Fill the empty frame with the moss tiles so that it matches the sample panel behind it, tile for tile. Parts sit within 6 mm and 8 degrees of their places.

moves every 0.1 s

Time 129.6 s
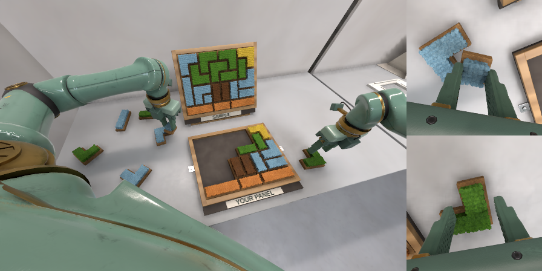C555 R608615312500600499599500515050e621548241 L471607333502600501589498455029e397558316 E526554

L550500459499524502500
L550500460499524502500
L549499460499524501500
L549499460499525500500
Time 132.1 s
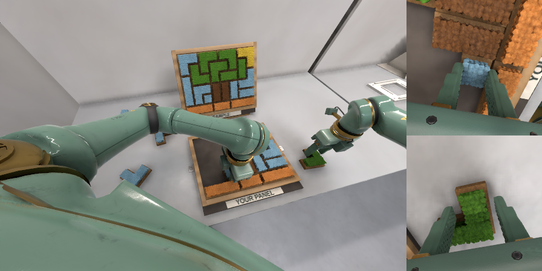C555 R608621312500600499599500515050e620550242 L524618291500600499522499402029e460580322 E526554

L502501500
hold
hold
R500499500500500499460 L500500499500500500515
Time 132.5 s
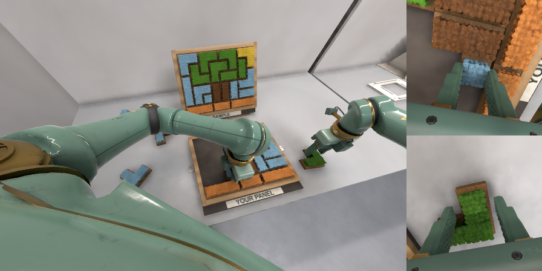C555 R608621312501600500599500515049e620550242 L525618291500600500522500402029e461580321 E526554

R500499500500500499460
R500500499500500500464
L500500496499500500489
L500500496
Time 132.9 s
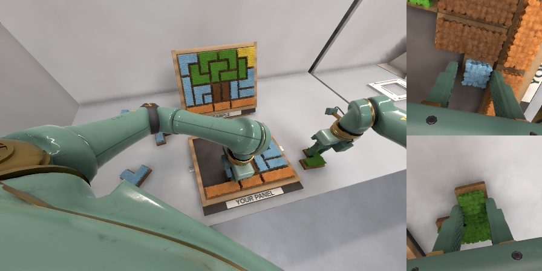C555 R608621312501600499599499515029e620550242 L525618292500600500522500402042e461580321 E526554

hold
hold
hold
R500498500 L500498499
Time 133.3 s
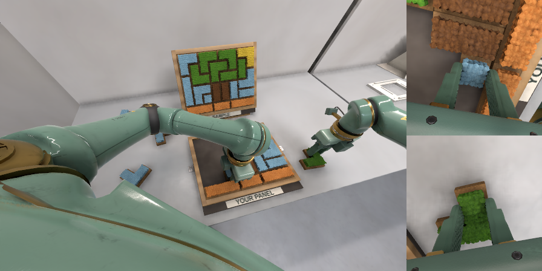C555 R608621312501600499599499515029e620550242 L525618291500600499522500402031e461580321 E526554

R500492500 L499492500
R499484500 L499484500
R498475500500499500500 L499482500
R496471501500497500500 L496485501
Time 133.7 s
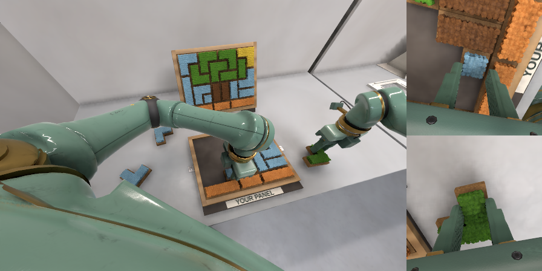C555 R608613312501600500599499516029e621547242 L524612291500600500522500402031e462575324 E526554

R486475504500491500500 L487491504500498500500
R474484507500483500500 L476496507500496500500e476498505
R458491512499474500500 L462499513500494500500e460500505
R446497516499466500500 L451500517500493500500e446498504
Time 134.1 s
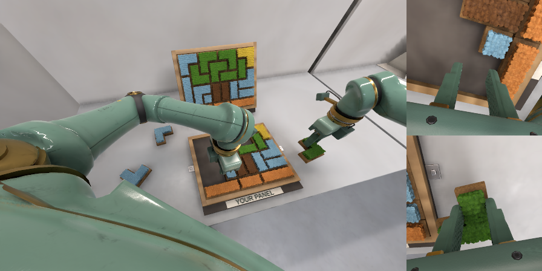C555 R594607316501600499590499544029e618543246 L512611295500600500528500404031e452573327 E526554

R439499518500461500500 L445500519500492501500e437496501
R437499518500460500500 L443500520500491501500e434495494
R436500518500459501500 L442500521500491501500e430493487
R436500519500459501500 L443500523500491500500e430490481
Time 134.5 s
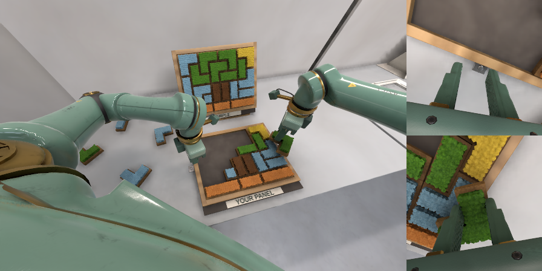C555 R568608324501600499549500587029e606541261 L489611304500600499540499408031e424571325 E526554

R435501519500458500500 L443500524500491500500e431485475
R437502518501459500500 L443501524500491501500e434479470
R443503516501464500500 L442500522500491501500e440470466
R452504514500469501500 L442500518500492501500e443462463
